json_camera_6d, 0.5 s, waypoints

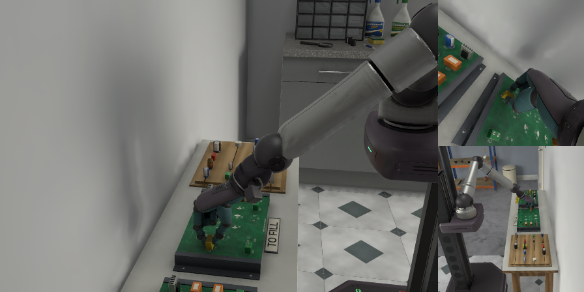R -18 196 943, -5 91 41, -99 -11 13, 0, tips 15 39 123, 16 59 125, 7 45 62, -10 43 56, -22 42 51. Base. Camera 586, -1 -92 -39
{"arm": {"position": [-0.018, 0.196, 0.943], "rotation": [-0.160, 0.396, -0.904, -0.986, -0.106, 0.128], "gripper": 0.000, "thumb": [0.015, 0.039, 0.123], "index": [0.016, 0.059, 0.125], "middle": [0.007, 0.045, 0.062], "ring": [-0.010, 0.043, 0.056], "little": [-0.022, 0.042, 0.051]}, "base": [0.000, 0.000, 0.000]}

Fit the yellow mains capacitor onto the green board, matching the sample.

{"arm": {"position": [-0.015, 0.208, 0.949], "rotation": [-0.160, 0.396, -0.904, -0.986, -0.100, 0.130], "gripper": 0.000, "thumb": [0.020, 0.072, 0.106], "index": [0.023, 0.023, 0.105], "middle": [0.006, 0.045, 0.062], "ring": [-0.011, 0.043, 0.055], "little": [-0.021, 0.041, 0.051]}, "base": [0.000, 0.000, 0.000]}
